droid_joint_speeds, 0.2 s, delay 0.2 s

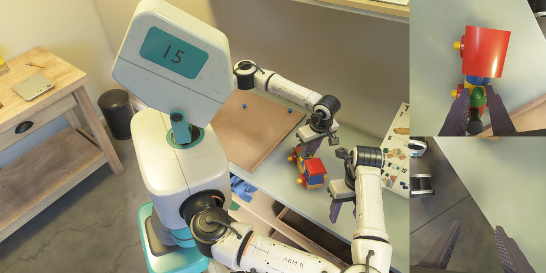R joints 92 50 -84 105 -87 97 -22, 449 -234 131, 0 0 -100, 98 -22 0, 60. L joints 94 7 -94 72 -89 97 -24, 506 47 96, -1 18 -98, -100 -4 0, 28. Torso joints 316. Base. Camera -5 -581 987, 15 69 -70, 94 -32 -12

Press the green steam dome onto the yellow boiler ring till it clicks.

[0.00, 0.00, 0.00, 0.00, 0.00, 0.00, 0.00, 0.53, 0.11, 0.07, 0.06, 0.03, 0.07, 0.11, -0.04, 0.78, 0.000, 0.000, 0.000, 0.00]
